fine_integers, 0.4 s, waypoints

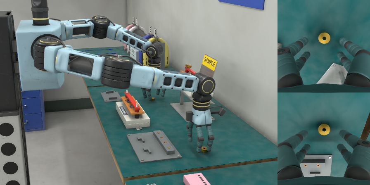R 574 -391 837, 0 0 -100, 1 -100 0, 66, tips 19 -41 131, 19 41 131, -19 41 132, -19 -41 131. L 562 169 836, 0 0 -100, 90 44 0, 65, tips 19 40 131, 19 -41 131, -19 -41 131, -19 40 131. Base. Camera 80 -1548 1436, 22 92 -31, 97 -23 0
57414,-39144,83705,-31386,-122,-23,6564,1855,-4090,13130,1857,4094,13126,-1857,4066,13161,-1857,-4078,13126,56193,16920,83585,-16671,-26609,-8,6480,1874,4045,13113,1857,-4055,13089,-1857,-4077,13078,-1857,4026,13122,0,0,0

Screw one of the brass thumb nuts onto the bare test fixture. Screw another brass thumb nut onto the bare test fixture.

57545,-39177,81847,-31383,-123,-22,2570,1855,-1877,13141,1857,2033,13142,-1857,1980,13175,-1857,-2017,13142,56435,16827,81833,-16782,-26524,-8,2510,1873,1881,13124,1857,-1995,13105,-1857,-2016,13094,-1857,1916,13138,3,2,1
